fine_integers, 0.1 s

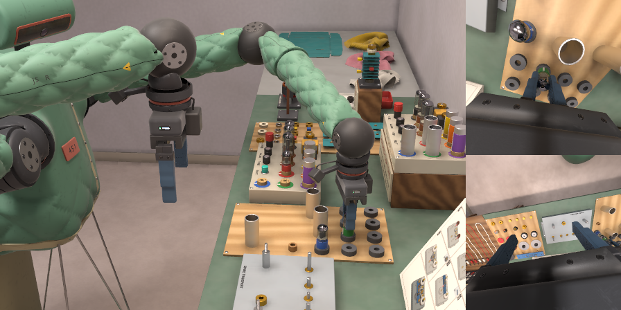R 508 -539 347, 0 0 -100, 0 100 0, 110. L 829 -173 47, 0 0 -100, -12 99 0, 22. Base. Camera 676 -1408 793, -8 90 -42, 100 7 -3
50758,-53925,34682,-3,-31394,-23,11000,82890,-17255,4744,-1812,31338,74,2167,0,0,0

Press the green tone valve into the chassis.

50769,-53929,34675,-3,-31396,-36,11000,82929,-17272,5073,-1808,31332,62,0,0,2,-1
